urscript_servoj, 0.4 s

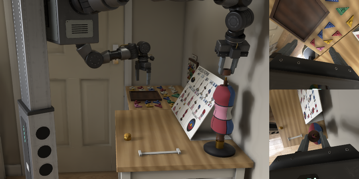R joints 113 74 -122 81 -68 24 38, 481 -573 341, 17 31 -93, 87 -49 0, 35. L joints 28 -7 -12 78 -1 -106 15, 571 134 142, 0 0 -100, 0 -100 0, 110. Torso joints 883. Base. Camera -397 -1294 556, 52 81 -26, 84 -53 1
servoj([1.9644, 1.2952, -2.1265, 1.4127, -1.1874, 0.4268, 0.6711]) # right
rq_move(173) # right
servoj([0.4917, -0.1213, -0.2047, 1.3528, -0.0236, -1.8573, 0.2596]) # left
rq_move(0) # left
set_torso([0.883])
set_base([0.000, 0.000, 0.0000])

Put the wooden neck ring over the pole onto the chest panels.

servoj([1.9624, 1.2957, -2.1761, 1.4022, -1.1355, 0.4374, 0.6651]) # right
rq_move(187) # right
servoj([0.4924, -0.1215, -0.2059, 1.3581, -0.0234, -1.8633, 0.2605]) # left
set_torso([0.881])
set_base([0.000, 0.000, -0.0004])
